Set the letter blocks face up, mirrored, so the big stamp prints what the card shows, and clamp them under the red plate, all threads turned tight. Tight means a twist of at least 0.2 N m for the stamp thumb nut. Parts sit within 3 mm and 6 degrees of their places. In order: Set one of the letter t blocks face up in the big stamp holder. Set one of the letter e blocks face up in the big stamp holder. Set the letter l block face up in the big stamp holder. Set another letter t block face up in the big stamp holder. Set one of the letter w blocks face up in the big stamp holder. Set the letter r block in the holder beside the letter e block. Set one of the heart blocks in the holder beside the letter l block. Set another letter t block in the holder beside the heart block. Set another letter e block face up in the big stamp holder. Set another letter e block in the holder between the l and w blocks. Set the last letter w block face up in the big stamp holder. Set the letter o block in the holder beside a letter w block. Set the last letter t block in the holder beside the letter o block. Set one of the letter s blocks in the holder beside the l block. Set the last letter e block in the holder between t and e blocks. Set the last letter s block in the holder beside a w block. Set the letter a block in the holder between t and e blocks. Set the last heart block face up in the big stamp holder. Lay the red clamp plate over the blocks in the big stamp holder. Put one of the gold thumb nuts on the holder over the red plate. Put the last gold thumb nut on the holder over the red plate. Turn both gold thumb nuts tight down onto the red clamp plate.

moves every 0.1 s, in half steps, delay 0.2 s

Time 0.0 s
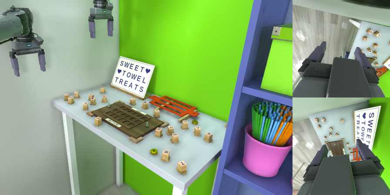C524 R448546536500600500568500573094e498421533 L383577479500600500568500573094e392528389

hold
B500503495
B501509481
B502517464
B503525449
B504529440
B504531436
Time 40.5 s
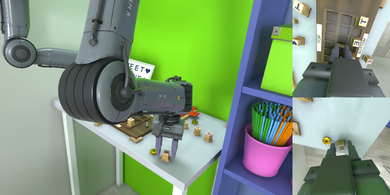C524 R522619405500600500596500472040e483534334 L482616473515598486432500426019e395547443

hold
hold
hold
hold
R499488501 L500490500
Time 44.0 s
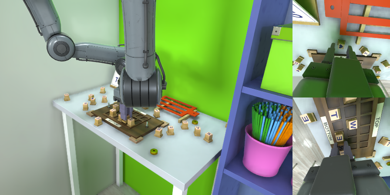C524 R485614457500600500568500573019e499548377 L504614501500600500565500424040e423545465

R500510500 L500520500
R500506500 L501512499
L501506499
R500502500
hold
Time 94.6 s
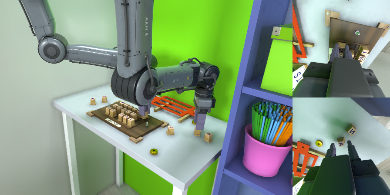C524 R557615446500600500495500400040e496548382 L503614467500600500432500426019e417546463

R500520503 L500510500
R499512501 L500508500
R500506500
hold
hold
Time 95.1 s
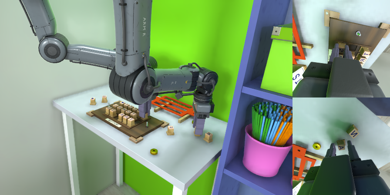C524 R556620446500600500495500400040e494548385 L503616467500600500432500426019e417546464

hold
L500500500
hold
hold
hold
R500500500500500500460 L500500500500500500511
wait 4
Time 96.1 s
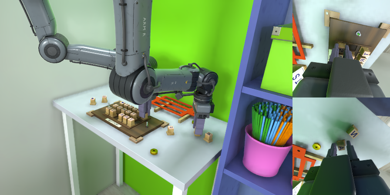C524 R556620446500600500495500400028e494548385 L503616467500600500432500426027e417546464

hold
R500492500 L500494500
R500472500 L500480500
R497452500500496500500 L497470500500496500500
R490438501500490500500 L488470505500488500500
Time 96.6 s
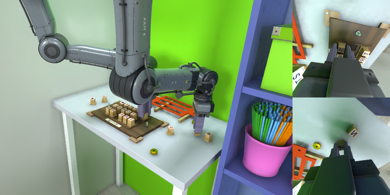C524 R556618446500600500495500400019e494548384 L503615467500600500432500426030e417546464

R474442505500478500500 L474480516500474500510
R449464512500458500500 L455490528501454501500
R426486520500440500500 L440498536500440503500
R413498523500428500500 L433502540500432500500
R410500523500422500500 L433502543500428500500
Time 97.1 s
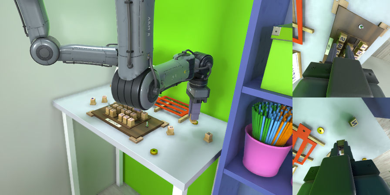C524 R548605448500600500520500402019e496548376 L496609471500600500454500411030e411547460

R407500523500420500500 L432500544500428500500
R406500524499420501500 L433500543500428500500
R406500524500420503500 L432500541501428501500
R406500524501420501500 L433500543501428501500
R407502523500420500500 L432500544500428500500
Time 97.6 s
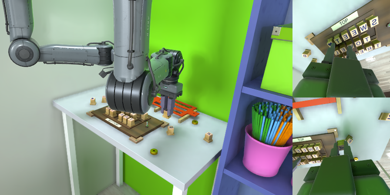C524 R525605453501600500577499436019e494548369 L479609482500600499514499401040e395548454

R407502523500420500500 L432500541500430500500
R407500523500420503500 L433500543501430501500
R406500524499420501500 L433500543501428501500
R407500526500422500500 L433500543500428500500
R413500523500424500500 L435500541501430499500
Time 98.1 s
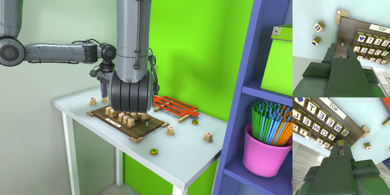C524 R500605460500600500600500508019e494548369 L461609494500600499574500433040e384546447

R420500519500432503500 L436502540501432501500
R436504516500446503500 L442502537501440501500
R461516511500466500500 L458506528500456500500
R484530504500484500500 L475512515500472500500
R496538501 L491520505
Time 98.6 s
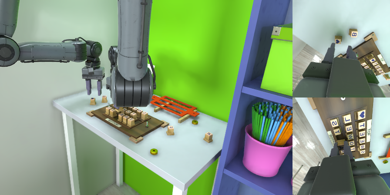C524 R476606466500600500571500570019e494548377 L441610506500600500600500496040e382544438

R499536501 L496522501
R500520500 L500514500
R500506500
R500502500
hold
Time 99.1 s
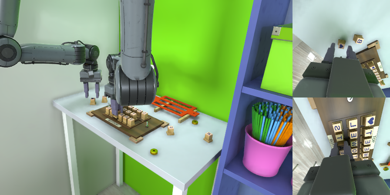C524 R474614466500600500568500573019e495548379 L439614507500600500600500504040e384544437

hold
R503502500 L500506500
R501504501 L500512503
R500508500 L501520501
R500508500 L501524501
R500508500 L500520500
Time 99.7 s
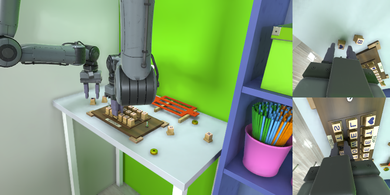C524 R475615466500600500568500573019e496548380 L439615507500600500600500504040e385544437

R500506500 L500512500
R500504500
hold
L500500500
hold
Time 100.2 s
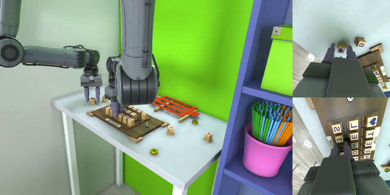C524 R475616466500600500568500573019e496548380 L439619507500600500600500504040e386545437

R500502500500500500511 L500500500500498500460
hold
hold
hold
hold
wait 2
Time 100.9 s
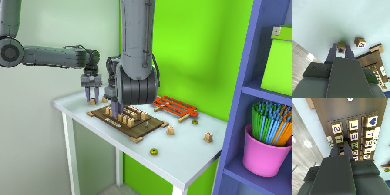C524 R475616466500600500568500573027e496548380 L439620507500600500600500505023e386545437

hold
R500498500 L500498500
R500482500 L500480500
R501468499 L501458499500502500500
R510468491 L506442495500508500500
R525476480500498500510 L515438486500518500500
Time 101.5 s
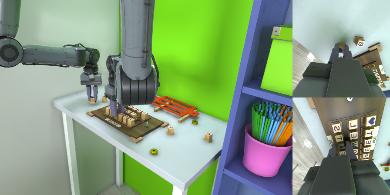C524 R475615466500600500568500573030e496548380 L440618507500600500600500505019e385544437

R547486459 L534458472500540500500
R566496445 L553482457499562501500
R578500434 L569494445500578500500
R582500433 L575498439500586500500
R584502431 L576500438500590500500
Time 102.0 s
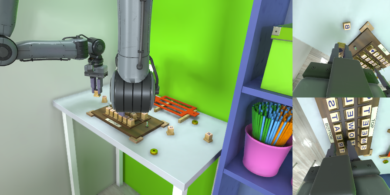C524 R486609456500600500568500574040e495548369 L449605500499600500595501468019e380544440

R584500431 L576502438499590499500
R582500433 L576500438497588500500
R578500437 L575500437497588500500
R564500449 L576500438499588499500
R547500462 L576500438499588499500
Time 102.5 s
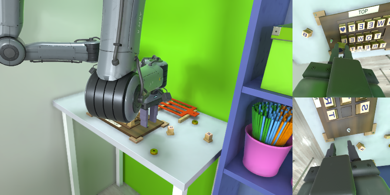C524 R509609437500600500568500574040e487544353 L469605482499600500538500407019e384546449

R525500480 L576500438500588500500
R510500493 L575500439500588500500
L567498446499578499500
L556502454499566499500
R500500500 L537514469500544500500
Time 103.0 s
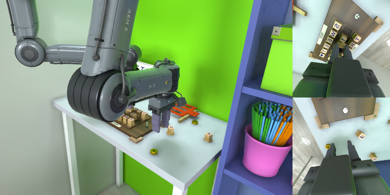C524 R518609430500600500568500574040e480542351 L488606467499600501463500407019e400548455

L519526485500522500500
L506534495
L499536499500502500500
L499526501
hold
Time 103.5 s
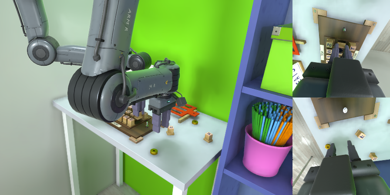C524 R518609430500600500568500574040e480542351 L497612459500600500432500427019e410548459

L501502499
hold
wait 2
L499502501
L497504500
L497506500
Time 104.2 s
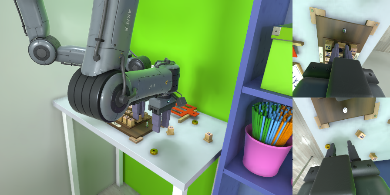C524 R518609430500600500568500574040e480542351 L497614459500600501432500427019e410548461

L499508499
L500508500
L500506500
L500504500499500499500
hold
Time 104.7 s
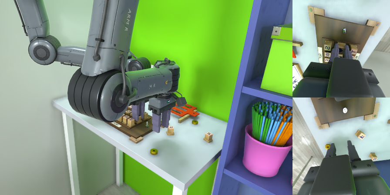C524 R518609431500600500568500574040e480542351 L497616459500600500432500427019e410548461

hold
L500502500500500500511
hold
hold
hold
hold
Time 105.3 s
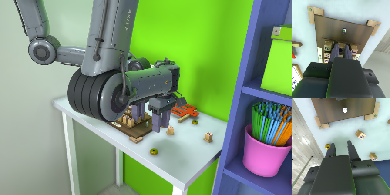C524 R518609430500600500568500574040e480542351 L497616459500600500432500427019e409548461

hold
R501500501 L500496500
R507498510 L500482500
R517498522 L501468501
R532498541500502500500 L505468514
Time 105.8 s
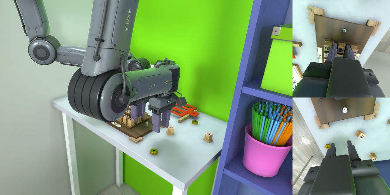C524 R518609431500600500568500574040e480542351 L496615460500600500432500427030e409548461

R546500556500502500518 L510476532500500500528
R555498569 L519486562
R559498570 L526496585
R559498573 L531500599
R559500573 L531500605
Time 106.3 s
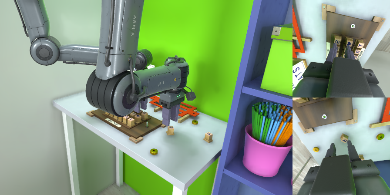C524 R529609444500600500568500573040e485547366 L499609469500600500432500427030e411547459

R558500572 L532498606500502500500
R559498570500502500500 L532500606
R559498570 L532500606
R558500572 L532498606
R558500569 L531498605
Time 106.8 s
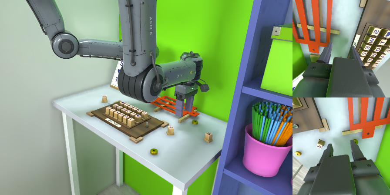C524 R546609464500600500569500572058e499548386 L508610498500600499431499427058e425544470

R554500565 L529500596
R539504548 L521506573
R526510531 L514512547
R511522512 L503522521501502501500
R503526503 L500526506
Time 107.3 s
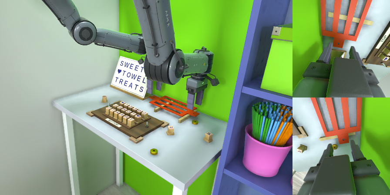C524 R559610481500600500569500572058e515542404 L516610523500600499431500427058e437533487

R500520500 L499520499
R500508500
R500502500 L500502500
hold
hold
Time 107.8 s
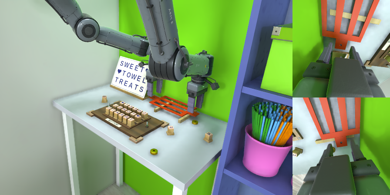C524 R560614482500600500569500572058e518540406 L516614524499600500431500428058e440530491

hold
R500506500 L500506500
R500516500 L501514501
R500524500 L501524501
R500530500 L501528501
R500526500 L500522500
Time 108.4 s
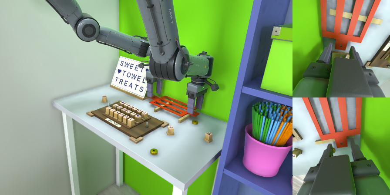C524 R560616482500600500569500572058e518540406 L516616524499600500431500428058e441530491

R500516500 L501514499
L501508499
R499512499500502500500
hold
hold
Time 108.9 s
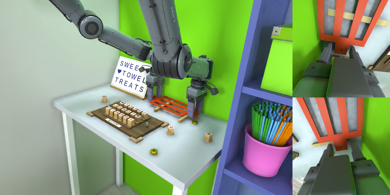C524 R560620482500600500569500572057e520539407 L516621524500600500431500428058e444527492

R497504497
R497500497
R500498494
R506496492
R507498493
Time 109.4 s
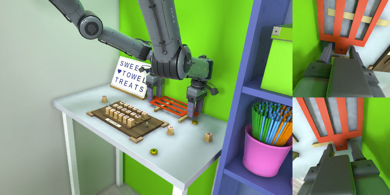C524 R560620482500600500569500572058e520540407 L516621524499600500431500428058e444527492

R504502496
R501508499
R500512500
hold
hold
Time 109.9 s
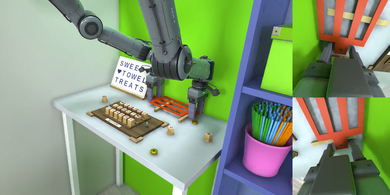C524 R561621481500600500570500572058e520540406 L516621524499600500431500428058e444527492

hold
R500500500500500500460 L500500500500500500460
R500500500500500500460 L500500500500500500460
R500500500500500500460 L500500500500500500460
R500500500500500500460
R500500500500500500460 L500500500500500500460
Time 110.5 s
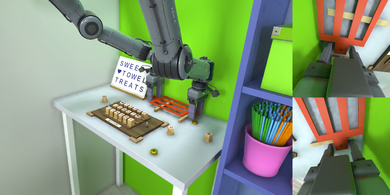C524 R561621481500600500570500572047e520540406 L516621524499600500431500428057e444527492

L500500500500500500460
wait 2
R500490500 L500488500
R500470500 L500470500
R497454500 L499454499499500499500
R492448497 L492448494
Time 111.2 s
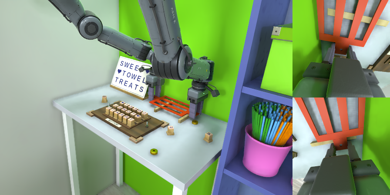C524 R561620481500600500569500572040e520540406 L516620524499600500431500428040e443528492

R478460488500500500500 L478458488
R460482477 L460482477
R442498466 L442498466
R435502462 L434502460500498500500
R434502460 L434500460
